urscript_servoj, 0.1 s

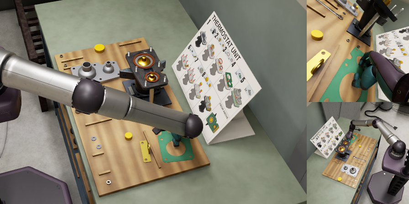R joints 39 93 41 35 -9 70 -110, 638 -183 810, 0 0 -100, 18 98 0, 16, tips 17 25 106, 17 69 106, 6 43 71, -10 40 63, -21 39 57. Torso joints 781. Base. Camera 175 -1045 2104, 26 61 -75, 94 -35 5
servoj([0.6852, 1.6154, 0.7227, 0.6071, -0.1559, 1.2280, -1.9207])
rq_move(213)
set_thumb([0.017, 0.025, 0.106])
set_index([0.017, 0.069, 0.106])
set_middle([0.006, 0.043, 0.071])
set_ring([-0.010, 0.040, 0.063])
set_little([-0.021, 0.039, 0.057])
set_torso([0.781])
set_base([0.000, 0.000, 0.0000])

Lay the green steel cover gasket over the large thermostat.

servoj([0.6859, 1.6158, 0.7222, 0.6077, -0.1566, 1.2271, -1.9209])
rq_move(253)
set_thumb([0.017, 0.028, 0.105])
set_index([0.018, 0.066, 0.106])
set_middle([0.006, 0.043, 0.069])
set_ring([-0.010, 0.040, 0.061])
set_little([-0.020, 0.040, 0.055])
